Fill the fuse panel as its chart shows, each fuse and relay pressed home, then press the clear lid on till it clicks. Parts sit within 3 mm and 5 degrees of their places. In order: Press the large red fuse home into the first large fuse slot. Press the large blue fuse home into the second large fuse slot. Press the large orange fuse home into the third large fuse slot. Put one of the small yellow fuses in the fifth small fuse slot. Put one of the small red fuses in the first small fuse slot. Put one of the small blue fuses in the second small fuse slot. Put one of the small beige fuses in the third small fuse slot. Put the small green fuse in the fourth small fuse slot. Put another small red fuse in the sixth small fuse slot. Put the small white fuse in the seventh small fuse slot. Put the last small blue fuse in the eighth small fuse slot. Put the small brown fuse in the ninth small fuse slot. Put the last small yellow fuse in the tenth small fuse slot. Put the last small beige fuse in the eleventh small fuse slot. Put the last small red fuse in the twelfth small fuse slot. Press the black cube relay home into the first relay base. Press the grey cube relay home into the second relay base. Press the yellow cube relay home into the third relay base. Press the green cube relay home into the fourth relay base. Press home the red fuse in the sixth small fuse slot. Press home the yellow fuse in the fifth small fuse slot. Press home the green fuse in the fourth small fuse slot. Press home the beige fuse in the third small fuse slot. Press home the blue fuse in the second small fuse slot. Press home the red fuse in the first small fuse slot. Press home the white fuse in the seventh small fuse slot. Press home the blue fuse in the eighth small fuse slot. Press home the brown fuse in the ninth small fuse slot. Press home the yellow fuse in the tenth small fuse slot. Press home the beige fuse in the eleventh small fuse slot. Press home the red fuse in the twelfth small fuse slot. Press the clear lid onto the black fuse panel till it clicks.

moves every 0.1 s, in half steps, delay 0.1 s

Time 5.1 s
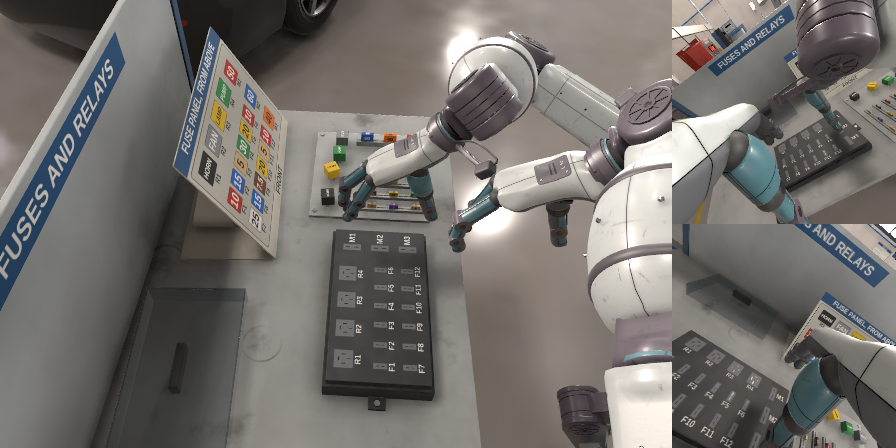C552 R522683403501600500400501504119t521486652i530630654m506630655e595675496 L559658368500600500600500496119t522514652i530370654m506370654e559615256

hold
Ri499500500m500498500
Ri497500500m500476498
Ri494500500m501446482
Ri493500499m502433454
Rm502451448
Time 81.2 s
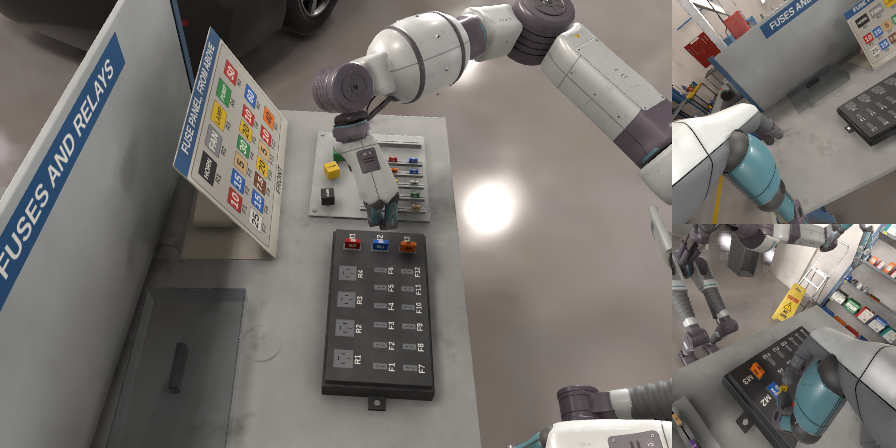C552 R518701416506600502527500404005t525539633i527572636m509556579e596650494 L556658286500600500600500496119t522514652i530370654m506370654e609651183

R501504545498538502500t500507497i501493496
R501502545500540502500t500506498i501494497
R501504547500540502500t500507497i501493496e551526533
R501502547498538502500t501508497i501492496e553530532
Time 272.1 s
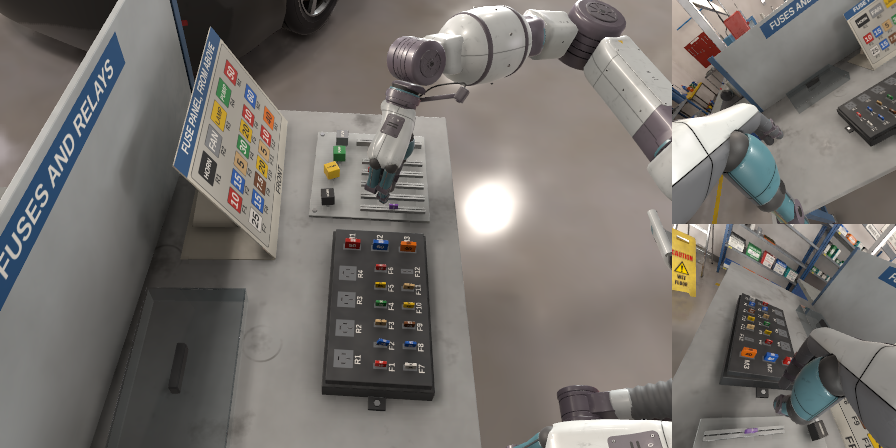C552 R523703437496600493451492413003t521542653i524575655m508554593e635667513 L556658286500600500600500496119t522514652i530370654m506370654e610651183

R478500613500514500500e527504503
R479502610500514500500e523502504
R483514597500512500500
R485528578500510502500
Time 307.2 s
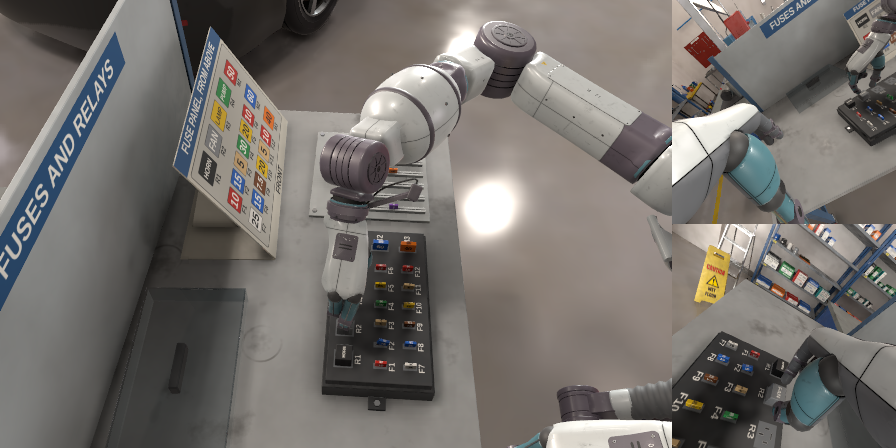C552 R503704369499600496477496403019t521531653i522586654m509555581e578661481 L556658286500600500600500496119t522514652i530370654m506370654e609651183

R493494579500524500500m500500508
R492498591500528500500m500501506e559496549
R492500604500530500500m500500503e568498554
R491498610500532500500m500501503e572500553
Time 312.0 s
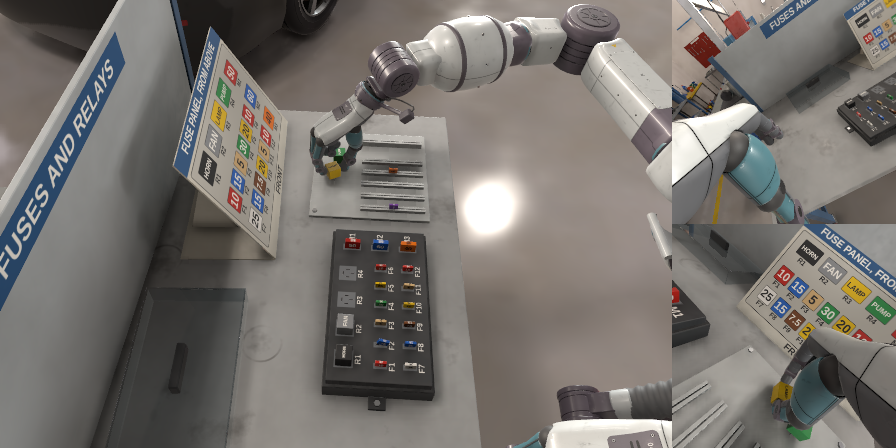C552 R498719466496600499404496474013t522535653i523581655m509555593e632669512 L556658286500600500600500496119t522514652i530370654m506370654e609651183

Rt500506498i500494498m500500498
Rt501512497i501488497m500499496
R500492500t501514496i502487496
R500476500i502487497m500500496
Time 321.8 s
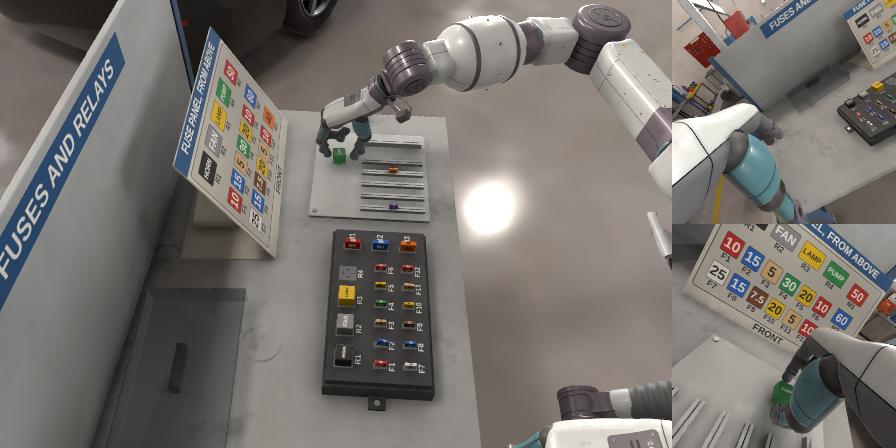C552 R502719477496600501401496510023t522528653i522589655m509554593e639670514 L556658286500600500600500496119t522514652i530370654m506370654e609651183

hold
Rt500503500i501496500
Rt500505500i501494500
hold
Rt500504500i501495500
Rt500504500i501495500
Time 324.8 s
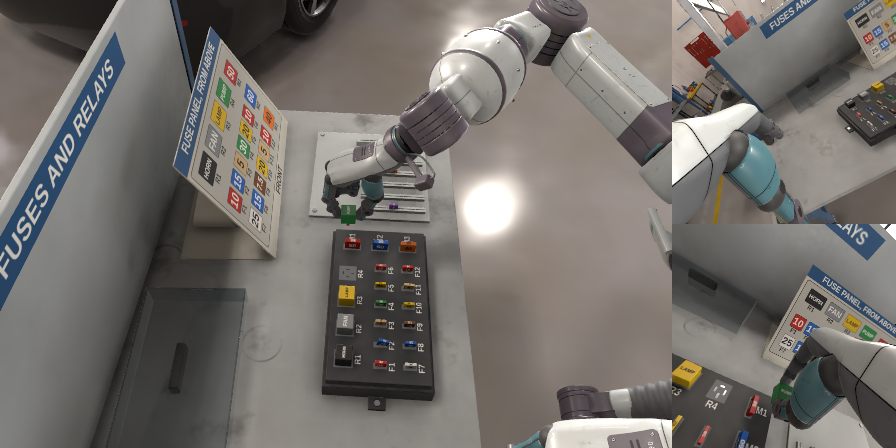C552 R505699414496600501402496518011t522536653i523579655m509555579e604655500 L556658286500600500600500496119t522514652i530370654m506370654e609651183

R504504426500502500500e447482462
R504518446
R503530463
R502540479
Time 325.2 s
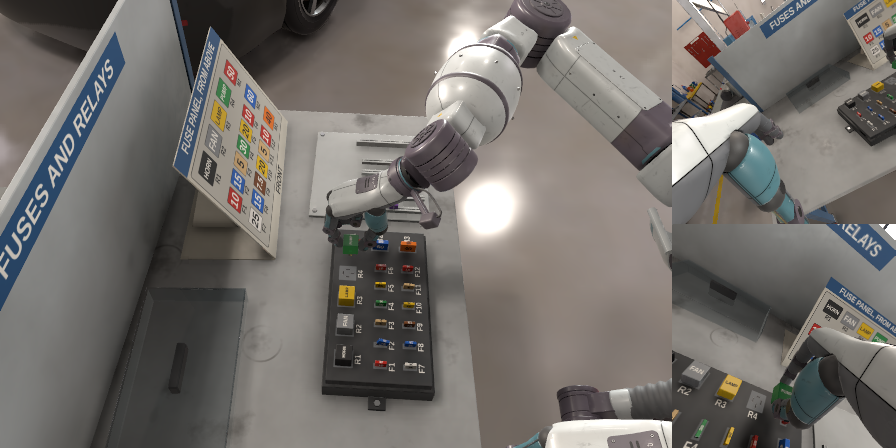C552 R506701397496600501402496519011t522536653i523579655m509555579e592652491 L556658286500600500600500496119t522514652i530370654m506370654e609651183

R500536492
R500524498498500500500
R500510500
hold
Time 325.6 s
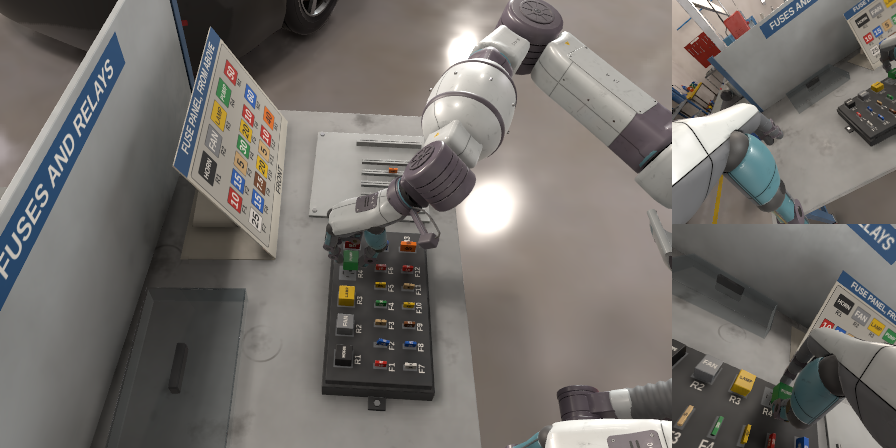C552 R506707395496600501402496520011t522536653i523579655m509555579e591654491 L556658286500600500600500496119t522514652i530370654m506370654e609651183

hold
R496500493
R495500487
R496502489
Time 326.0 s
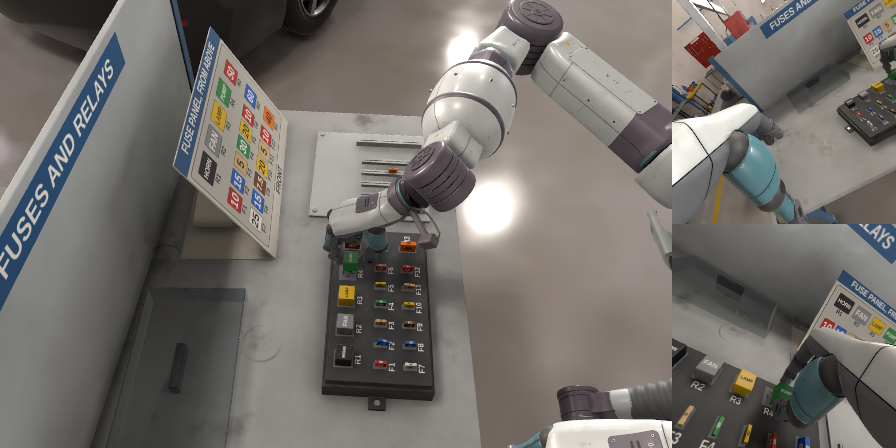C552 R505707395496600500402496520011t522536653i523579655m509555579e590654490 L556658286500600500600500496119t522514652i530370654m506370654e609651183

R497506495
R500510500500502500500
R500512502
R500512502
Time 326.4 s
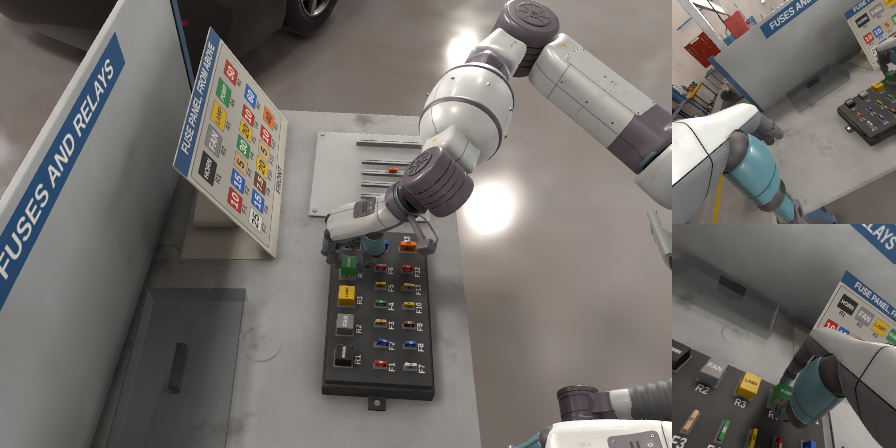C552 R505708393496600500402496520011t522536653i523579655m509555579e589654489 L556658286500600500600500496119t522514652i530370654m506370654e609651183

R500510500e500496498
R500510500
hold
hold
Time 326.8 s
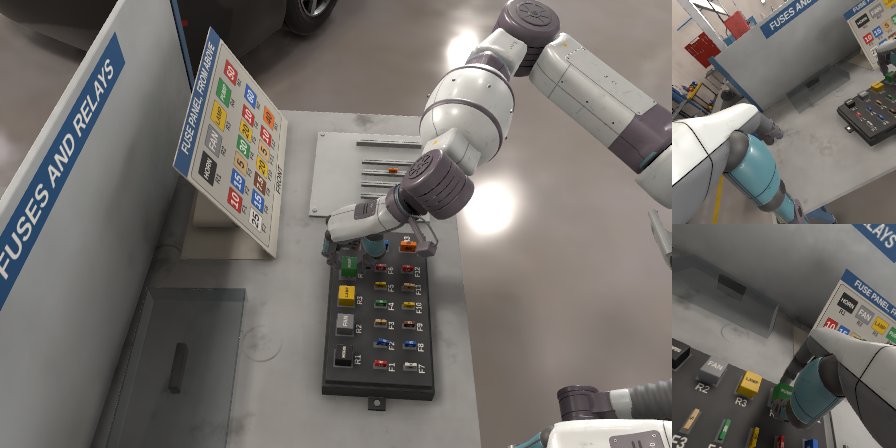C552 R505709393495600500402495520011t522536653i523579655m509555579e589654489 L556658286500600500600500496119t522514652i530370654m506370654e609651183

R500516502t501522494i504478493
R500522502t501525492i504475491
R500526500t502525492
R500524500
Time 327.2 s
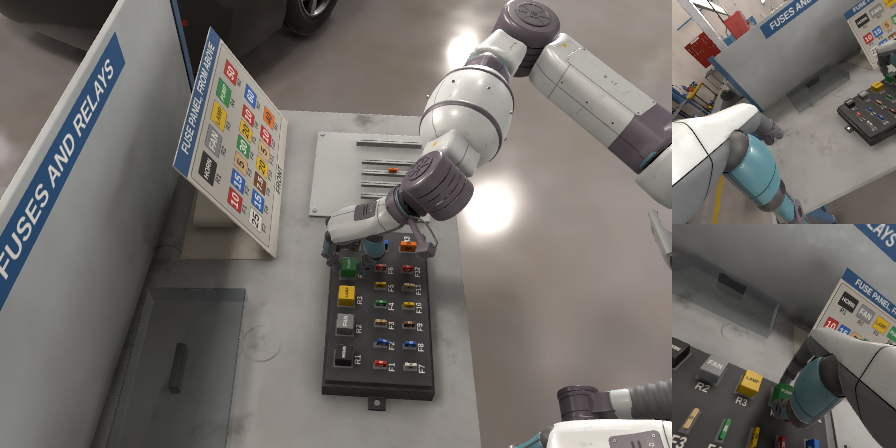C552 R505711394495600500402495520010t521537653i523579655m509555579e589655490 L556658286500600500600500496119t522514652i530370654m506370654e609651183

R500526502
R500530502
R500530502
hold
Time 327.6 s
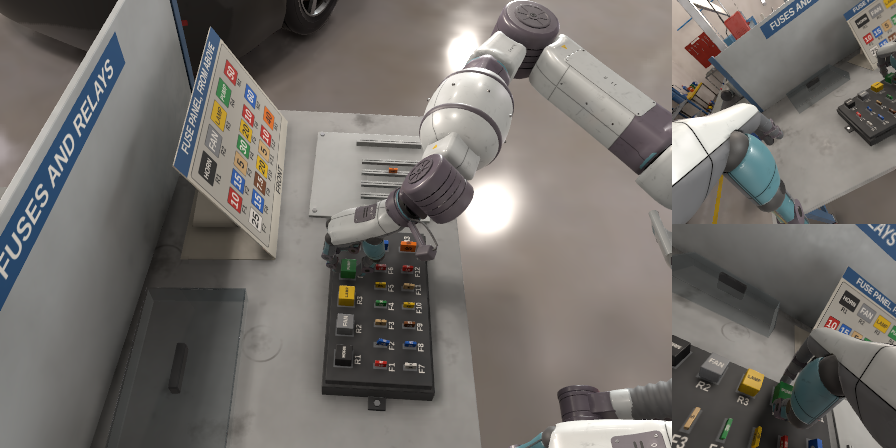C552 R505712393495600500402495521010t521537653i523579655m509555579e588656490 L557658286500600500600500496119t522514652i530370654m506370654e609651183

hold
hold
R500516502t501512497i502487496
R500510502t500499500i500499500
R500506502i500501500
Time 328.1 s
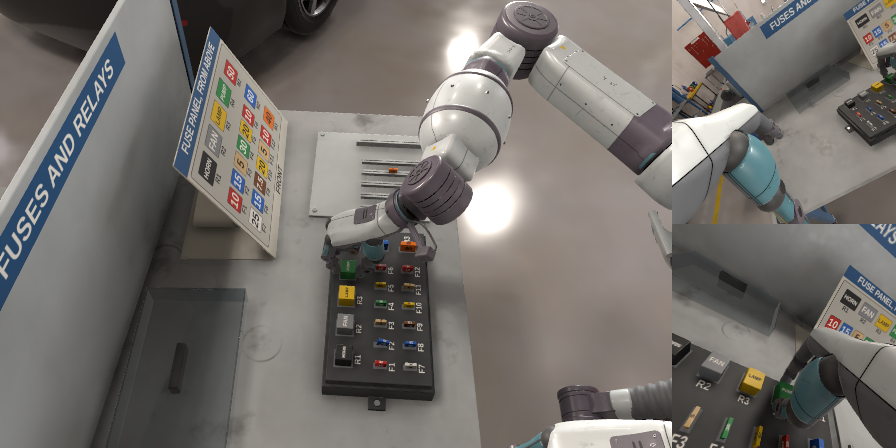C552 R505712393495600500402495520010t521537653i523580655m509555579e588656490 L556658286500600500600500496119t522514652i530370654m506370654e609651183

R500498502t500499500
R502480502
R502464502t500499500i500500499
R510454500501498504500t500495500i499504500m500500501e514478507
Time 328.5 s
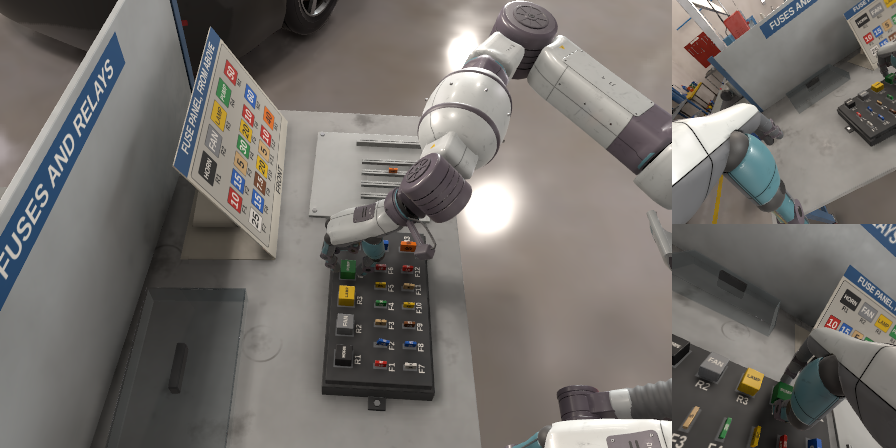C552 R505709394496600500402496521013t521535653i523582655m509555579e589655490 L556658286500600500600500496119t522514652i530370654m506370654e609651183

R523454502500494510500t501492500i499508499m500499506e525482515
R540466504499492516500t501494500i499506500m500500507e541498531
R551480508496490521500m499500507e553512538
R555498511496490521500m499500507e560520545
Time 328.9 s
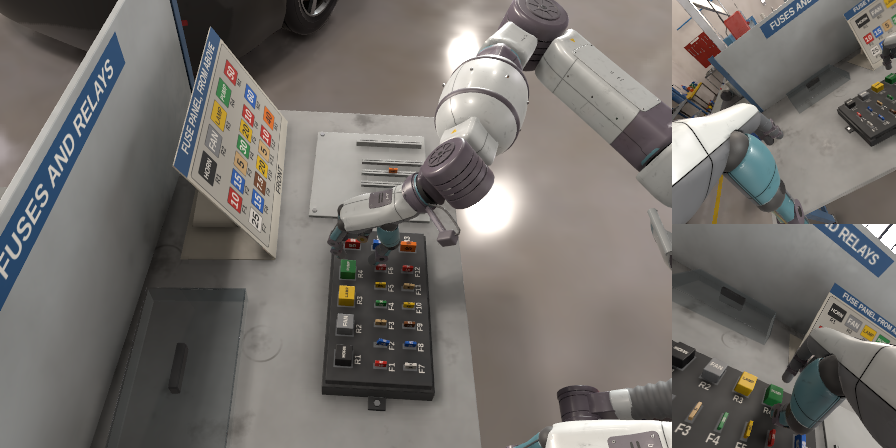C552 R511702394486599500402486516023t521528653i522588654m509555586e596654495 L556658286500600500600500496119t522514652i530370654m506370654e609651183

R553500510494490522500m500499506
R546504507495490517500m500500503
R540506504495492515500m500500503
R529512504496494511500
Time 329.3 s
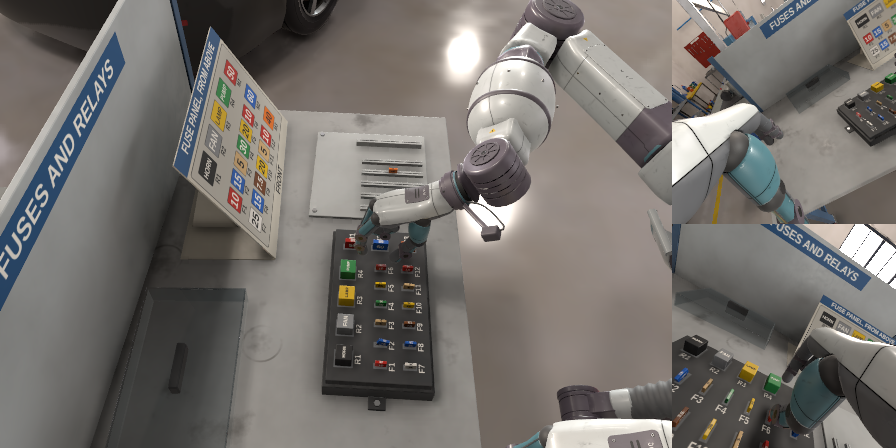C552 R520702396472596495404473510023t521528653i522589654m509554591e607659502 L556658286500600500600500496119t522514652i530370654m506370654e610651183

R521514504498496509500
R513512502
hold
hold
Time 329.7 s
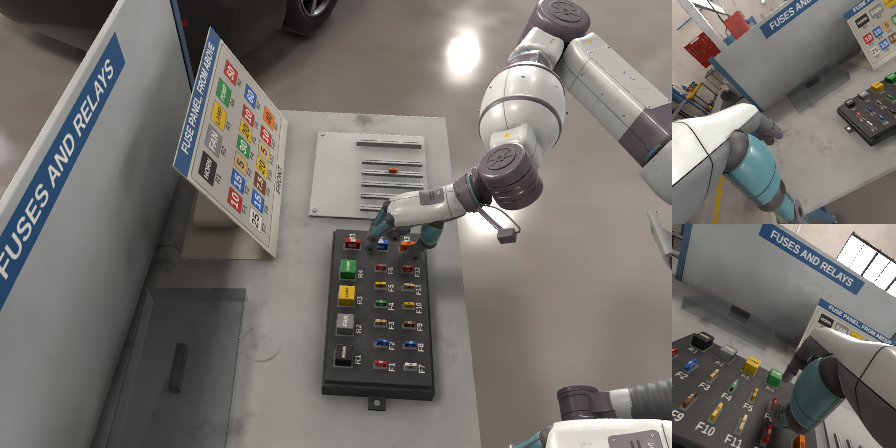C552 R523704396469595494405469509023t521528653i522589654m509554593e610661504 L556658286500600500600500496119t522514652i530370654m506370654e609651183

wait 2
Rt505502501i500505501m500500501
Rt534517498i499525500m499501517
Rt559542484i502557489m497537555
Rt559565463i510572473m496601553
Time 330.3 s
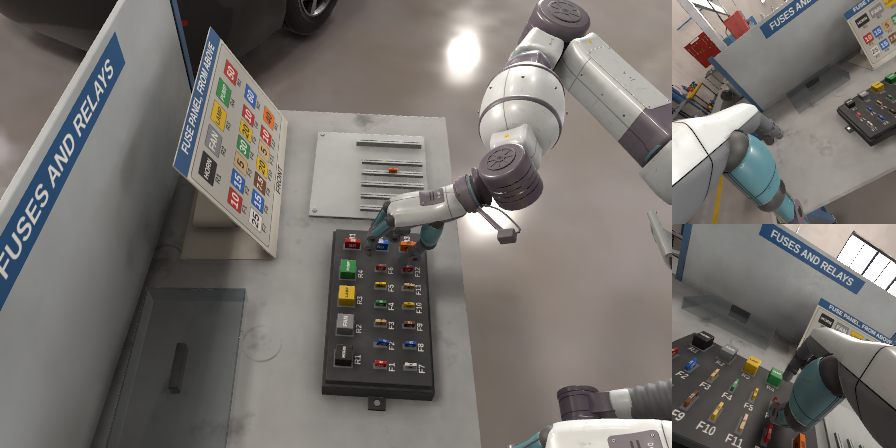C552 R523704396469595494405469509022t542536653i521604655m508553604e610661504 L556658286500600500600500496119t522514652i530370654m506370654e609651183

Rt528575447i511560467m499625517
Rt492563452i511532477m501594482
R500500502t482537471i508512489m502539478
Rt491512490i503498502m500507493
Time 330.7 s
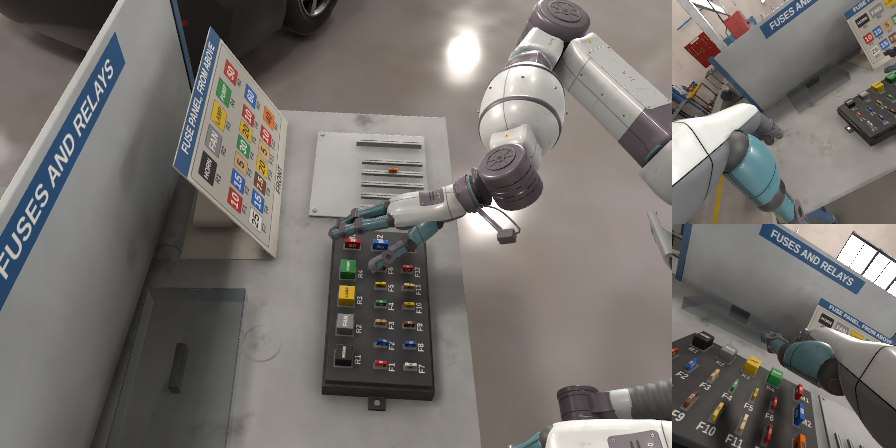C552 R523704396469595494405469509037t583620597i534675623m506680636e610661504 L556658286500600500600500496119t522514652i530370654m506370654e609651183

Rt497493506i494472523m499476515
Rt494474516i489433534m499418519
Rt480457516i491404524m501382480
Rt465446504i497418507m503404448
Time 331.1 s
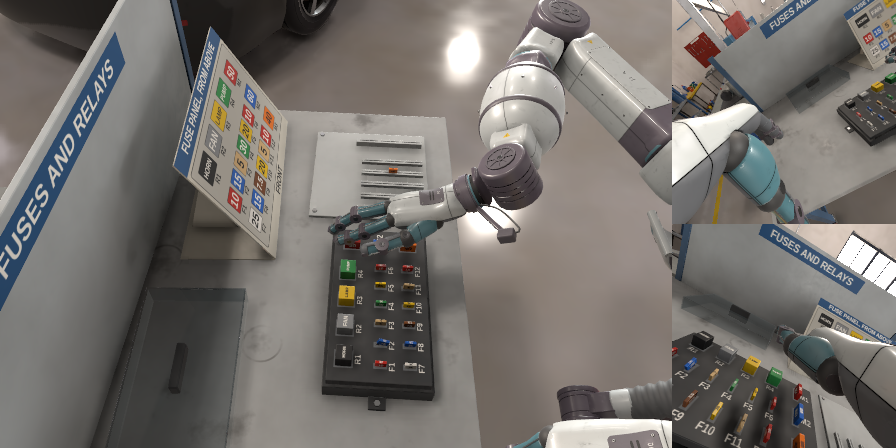C552 R523704396469595494405469509000t571610605i527626654m505626655e611661504 L556658286500600500600500496119t522514652i530370654m506370654e609651183

Rt465454493m502455447
Rt475470493i501483496m501491475
Rt488488495m501497491
Rt492497495i500497499m500499494
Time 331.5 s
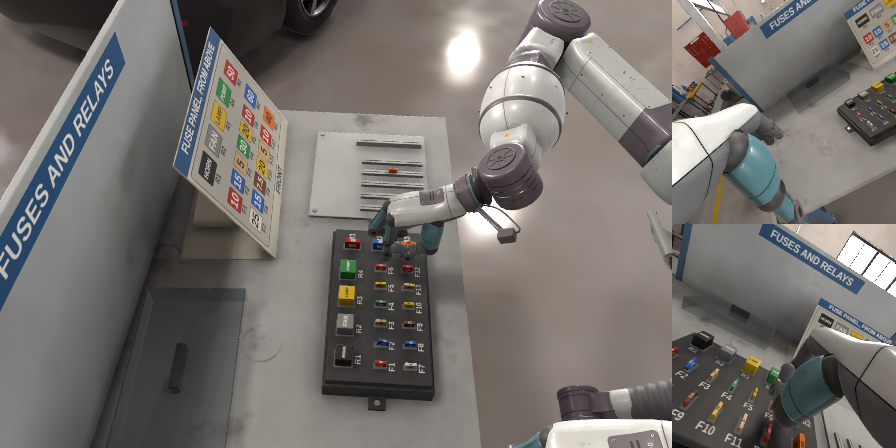C552 R523704396469595494405469509000t536556605i525564655m508555598e611661504 L556658286500600500600500496119t522514652i530370654m506370654e609651183

R500510500t498499498i500498499m500500496
R500528500t498499498
R502540500t498499498i500498499e501512504
R500542502t498500498i500499500e503510504
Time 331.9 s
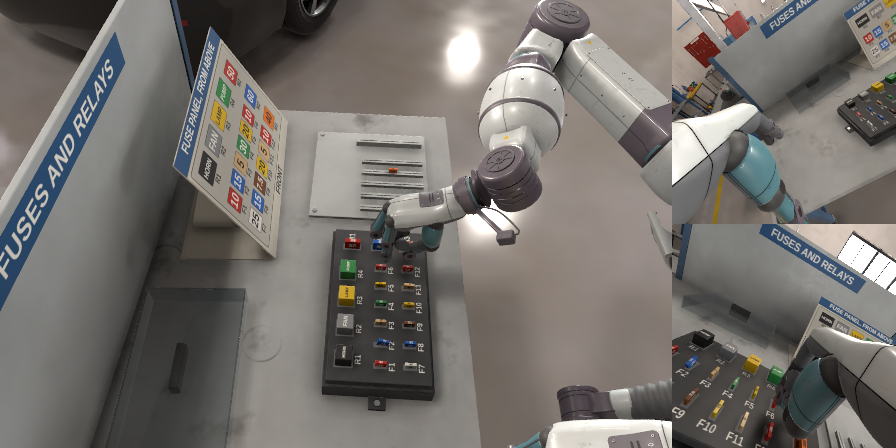C552 R523707396469595494405469509000t532555602i526561654m508554593e610662504 L556658286500600500600500496119t522514652i530370654m506370654e609651183

R500534500
R500530500i500498499
R500534500i500501500
R498530500500498498500
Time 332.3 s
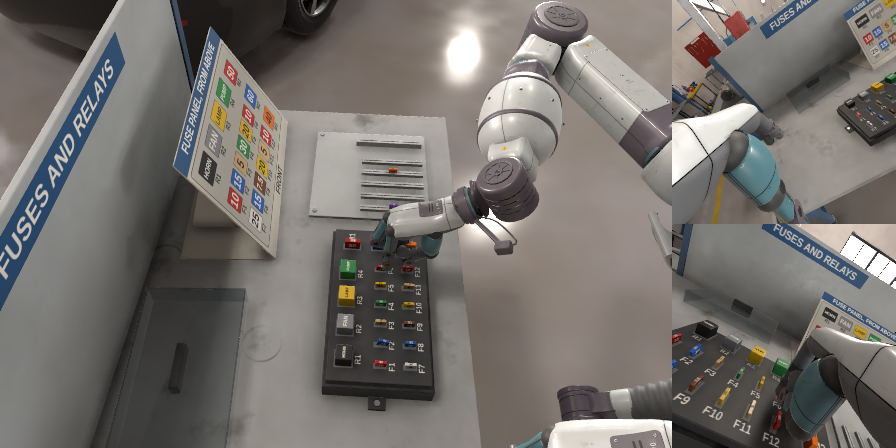C552 R523712396467594494406468509000t530555600i526561654m508554593e611664504 L557657286500600500600500496119t522514652i530370654m506370654e609651183

Ri501496499
hold
Ri501494498
Ri500497499
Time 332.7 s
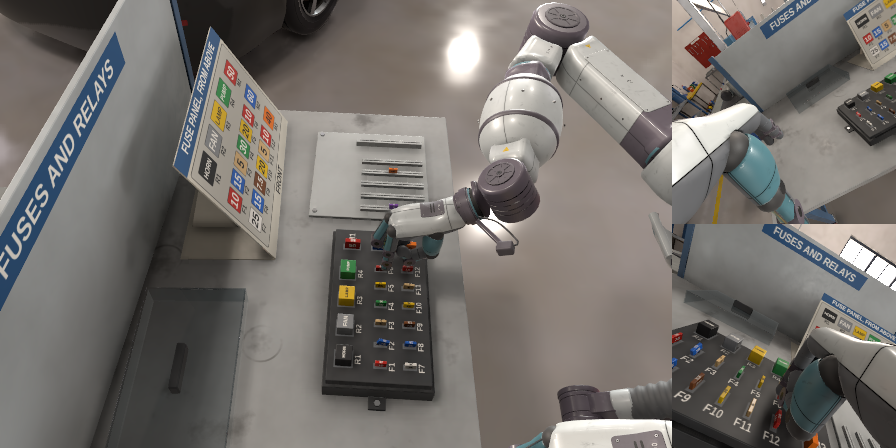C552 R524712396467594494406467508000t530555600i526561654m508554593e611665505 L557658286500600500600500496119t522514652i530370654m506370654e609651183

R496524499
R496508501i501497499
R496490499i501496499
R495476493
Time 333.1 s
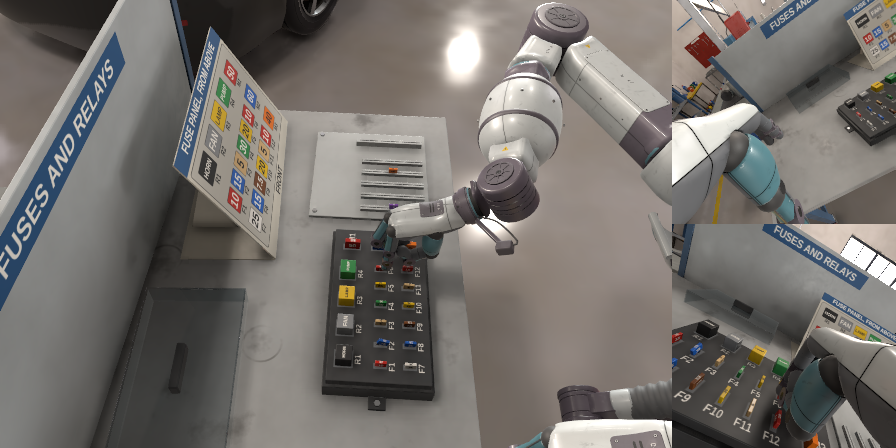C552 R523712396468595494405469508000t530555600i526560654m508554593e611664505 L556658286500600500600500496119t522514652i530370654m506370654e609651183

R497468484i500498499
R500476467i499500500e465478478
R499490453e449478469
R497506456i500501500
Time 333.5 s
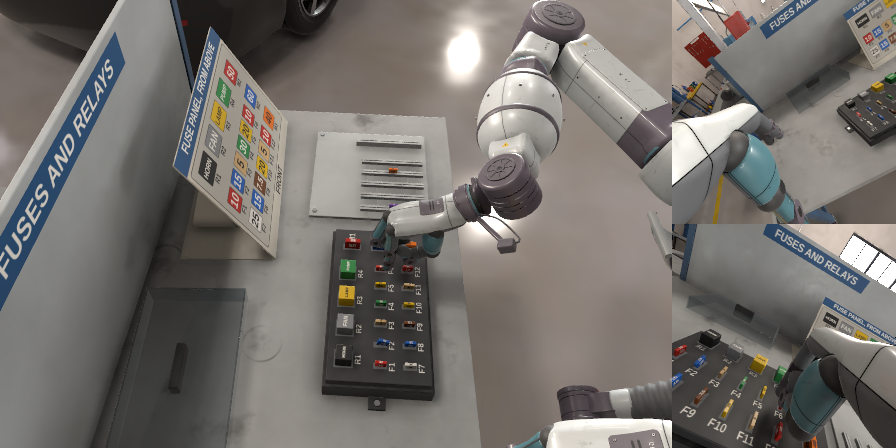C552 R523707391468595493405469508000t530554600i526560654m508554593e605661501 L556657286500600500600500496119t522514652i530370654m506370654e609651183

R496518470
R499526486
R501530496i500501500
R502532500
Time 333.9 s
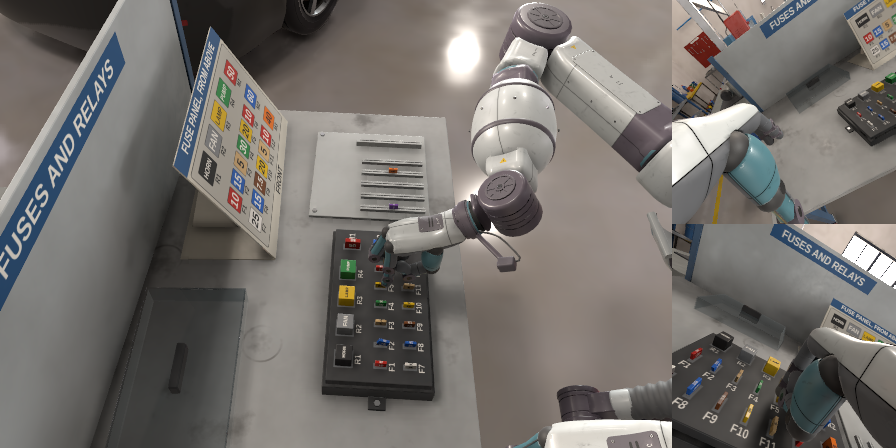C552 R522711386469595494405469508000t530554600i526559653m508554593e600661498 L556658286500600500600500496119t522514652i530370654m506370654e609651183

R500530502
R498526502i499502501
Ri500501500
R496526503
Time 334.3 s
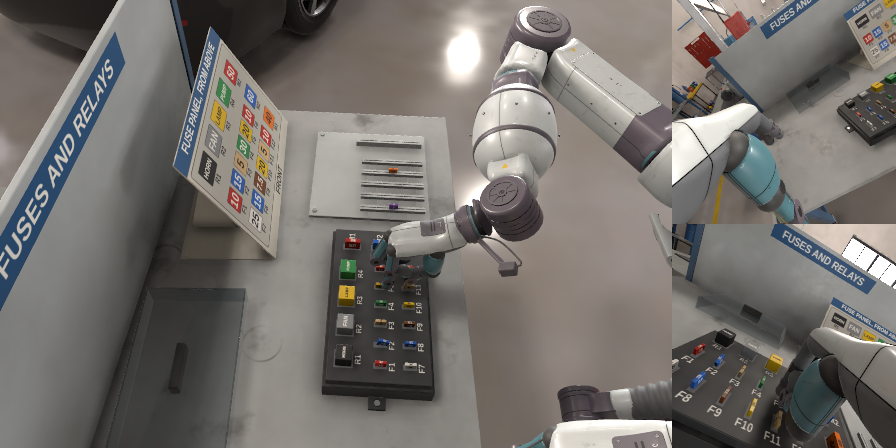C552 R523712386467594494406468508000t530554600i526561654m508554593e600663498 L557657286500600500600500496119t522514652i530370654m506370654e610651183

Ri500501500
hold
R496516503e497498496
R496498503e499488496
R493482497e495482495
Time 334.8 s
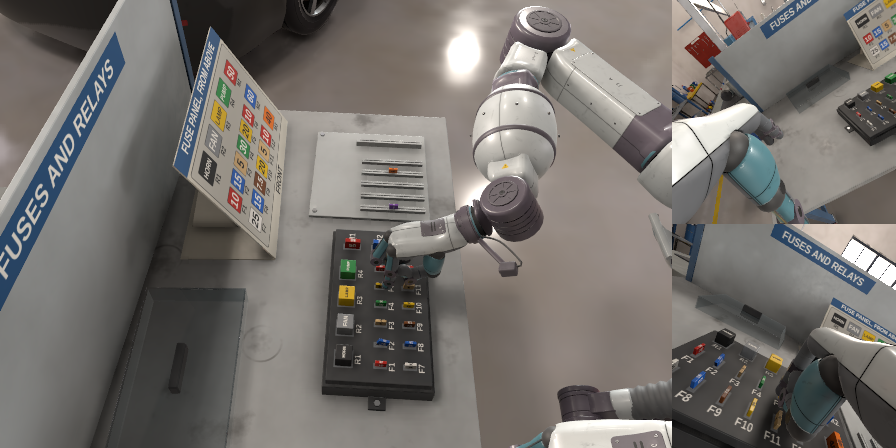C552 R523712386467594494406468508000t530554600i526560654m508554593e600663498 L557658286500600500600500496119t522514652i530370654m506370654e609651183

R494472489
R497476476
R496488460500502500500
R493500454
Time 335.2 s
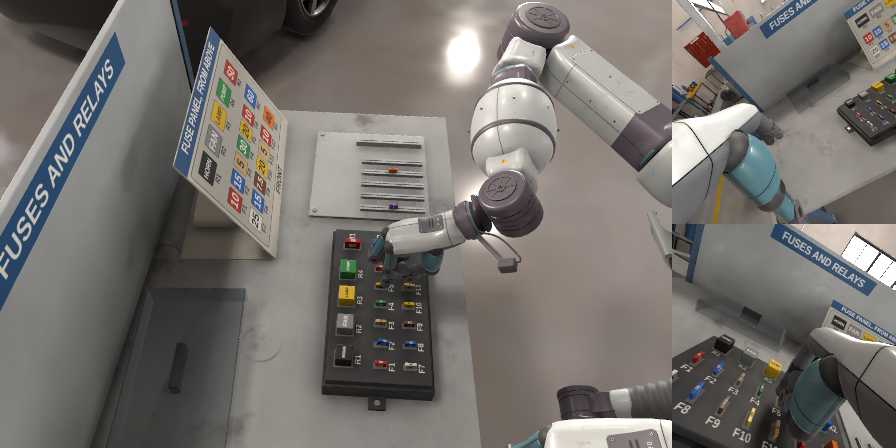C552 R522708385469595493405469508000t530554600i526560654m508554593e598660497 L556658286500600500600500496119t522514652i530370654m506370654e609651183

R493512465i500501500e461492469
R496520482
R499526494
R500530500
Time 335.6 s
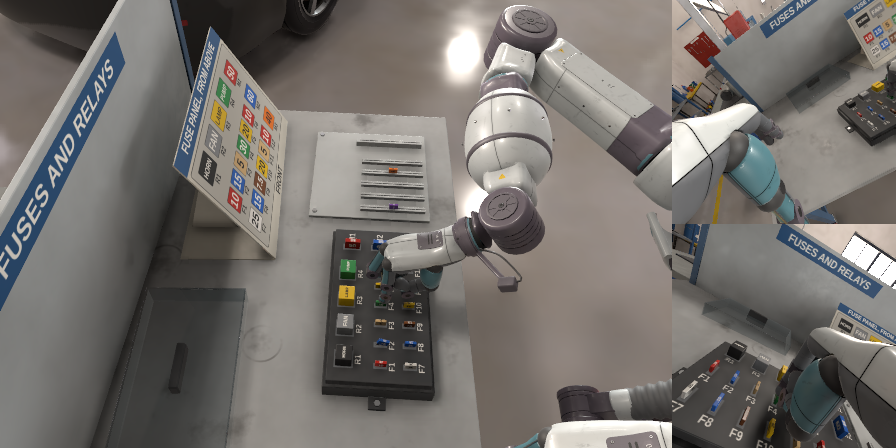C552 R521711377469595494405469509000t530554600i526560654m508554593e589660491 L556658286500600500600500496119t522514652i530370654m506370654e609651183

R500532500
R500530500
R500530500
hold
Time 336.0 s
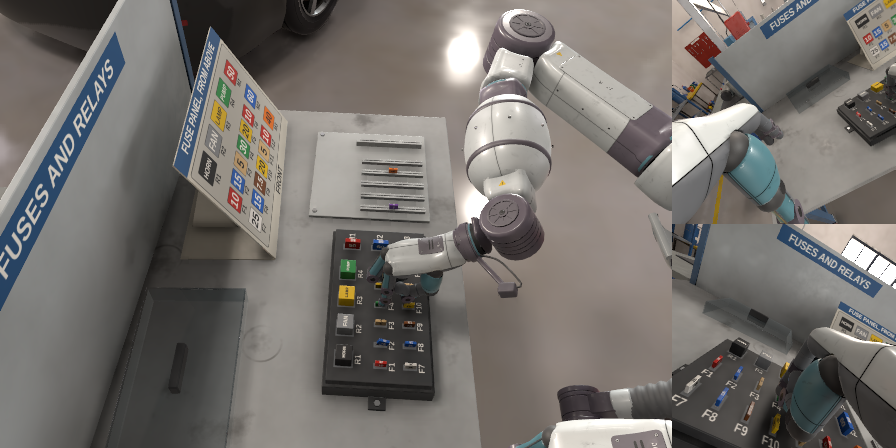C552 R521712377467594494406467509000t530554600i526561654m508554593e589661491 L557657286500600500600500496119t522514652i530370654m506370654e609651183

hold
Ri499500500
R498526502
R496510503
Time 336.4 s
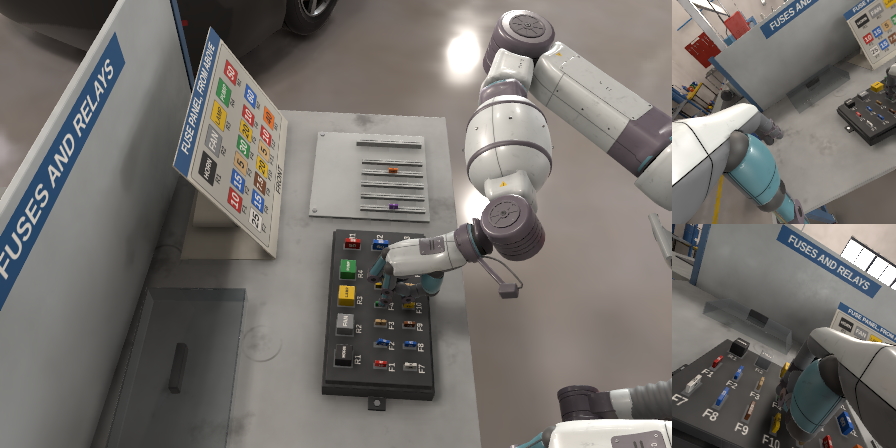C552 R521712377466594494406467509000t530554600i525562654m508554593e589661491 L557658286500600500600500496119t522514652i530370654m506370654e609651183

R496492501i500498499e500484498
R495480495i500497499
R499470484
R499478465i500501500
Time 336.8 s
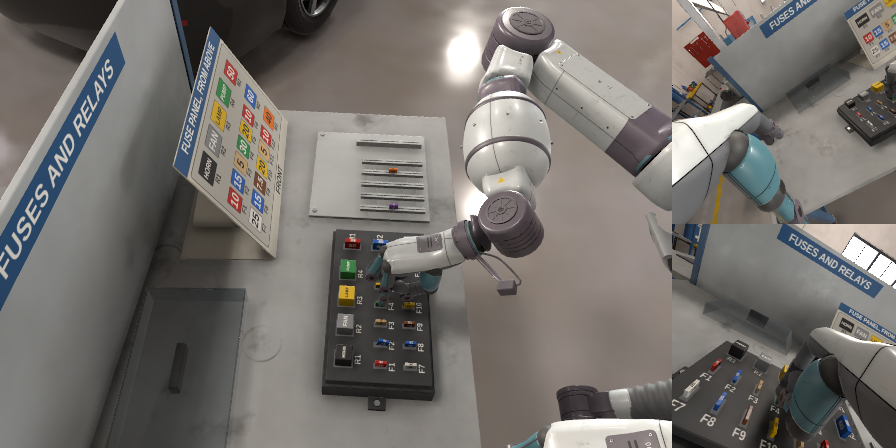C552 R520710377468595494405469509000t530554600i526559653m508554593e589659491 L556658286500600500600500496119t522514652i530370654m506370654e609651183

R499492453i500501500
R498506458
R498514470e470496473
R500524488e485504485
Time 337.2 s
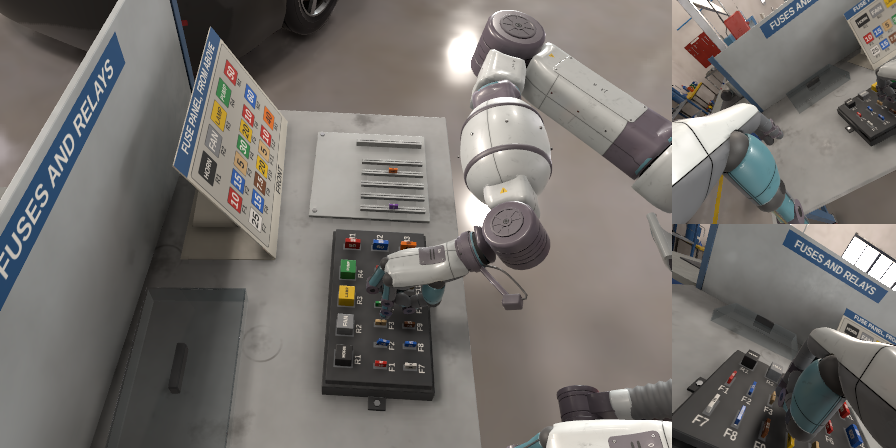C552 R520709369469595494405469509000t530554600i526559653m508554593e582658484 L556658285500600500600500496119t522514652i530370654m506370654e609651183

R501532496e490514492
R500534502e496522499
R500532502i500501501e498514500
R498530502i499500500e498514498
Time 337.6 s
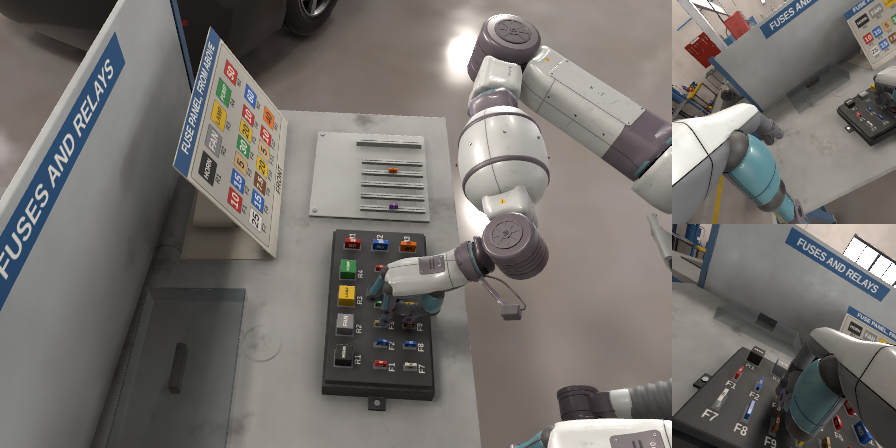C552 R520712367467594494406468509000t530554600i526560654m508554593e580659483 L557657286500600500600500496119t522514652i530370654m506370654e609651183

R498532500e495512497
Ri500498499
hold
hold
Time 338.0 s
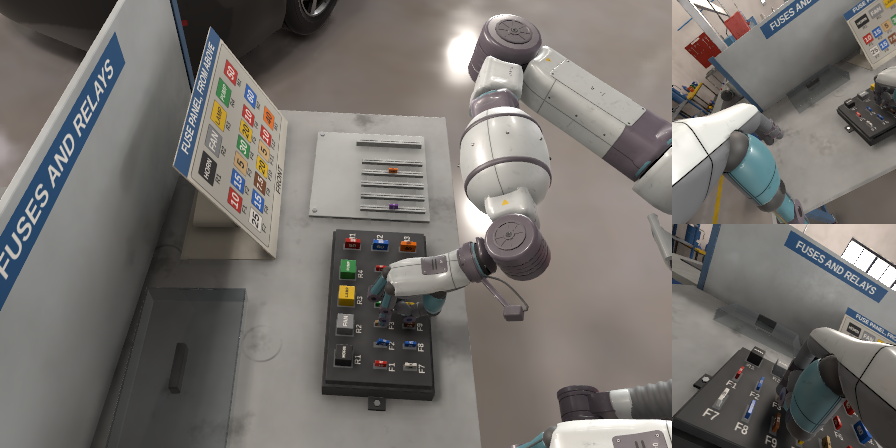C552 R521712367466594494406467509000t530555600i525562654m508554593e580659482 L557657286500600500600500496119t522514652i530370654m506370654e609651183

R496510503i501496499
R496490501
R494478491
R500470478e486472482
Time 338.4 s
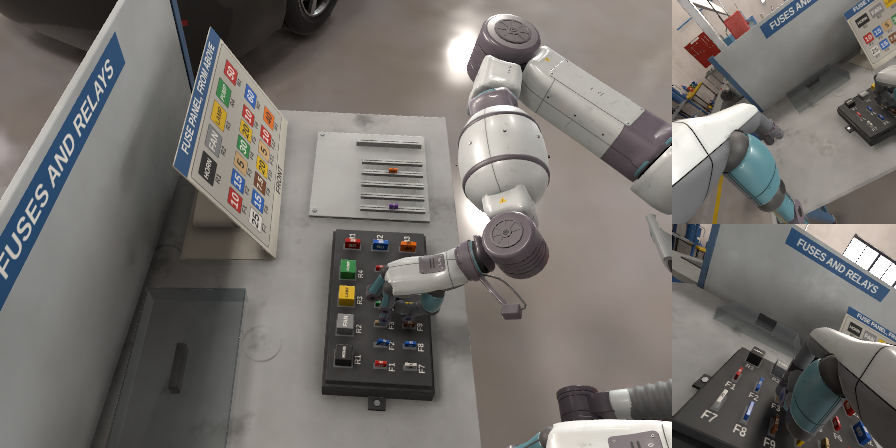C552 R520711367468595494405469509000t530555600i526560654m508554593e580659483 L556658286500600500600500496119t522514652i530370654m506370654e609651183

R504478460i500499500
R506490450
R502508459
R499516476i499500500
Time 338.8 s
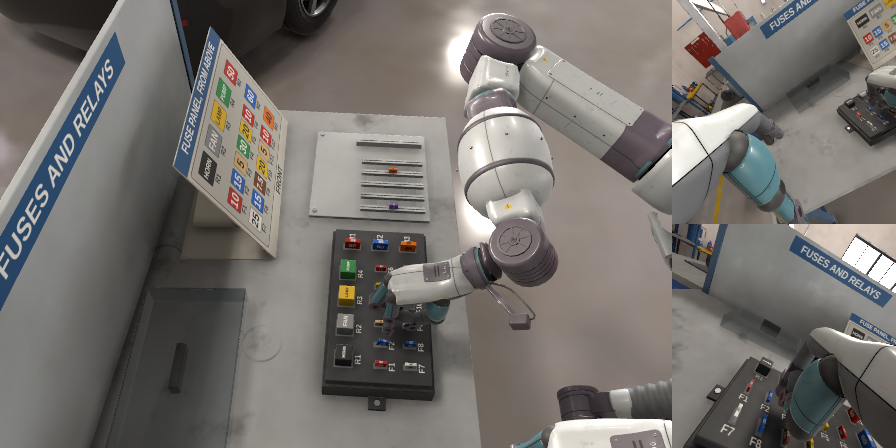C552 R521708359469595494405469509000t530554600i526560654m508554593e574655476 L556658286500600500600500496119t522514652i530370654m506370654e609651183

R500516492
R502512500
R500508500
R496506501i500499500
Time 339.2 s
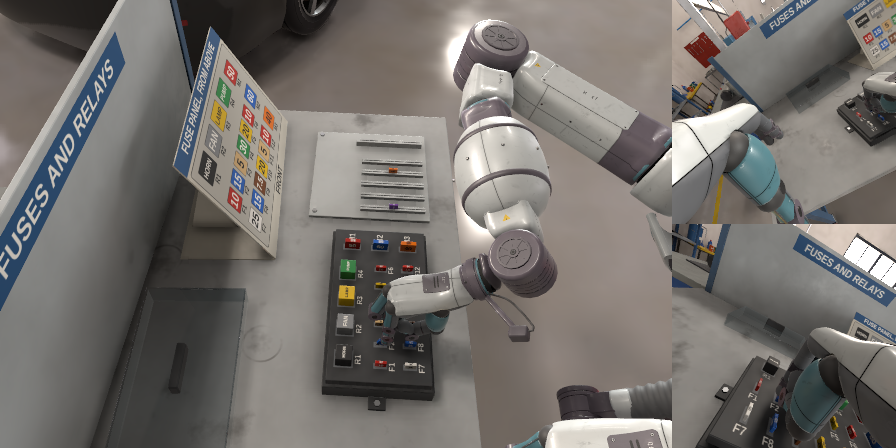C552 R521710358468595494405469509000t530554600i526560654m508554593e571657473 L556658286500600500600500496119t522514652i530370654m506370654e609651183

R494506499
R494508501
hold
Ri500498499
